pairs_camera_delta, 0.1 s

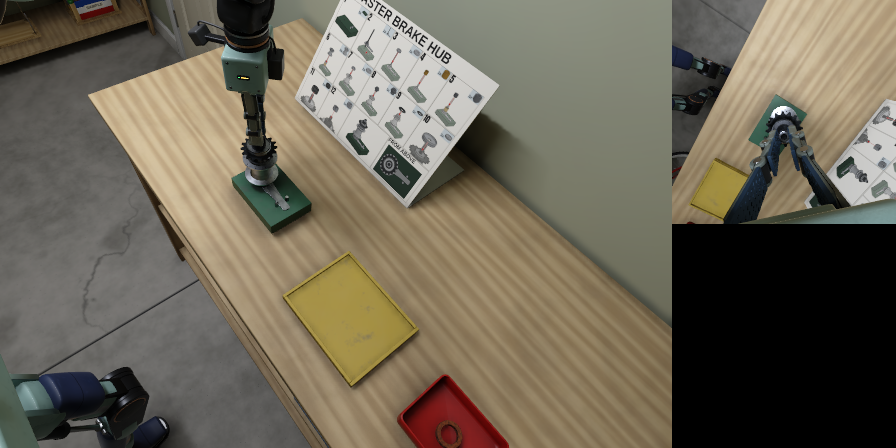R -145 -171 750, -9 54 84, 7 -84 54, 16. Base. Camera 1573, 8 -54 -84

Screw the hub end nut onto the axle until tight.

position x=+1 y=+1 z=+1 rotation rx=-2.3 ry=+14.8 rz=+23.0 grip=-16 | base forward=+0 left=+0 turn_left=+0.0
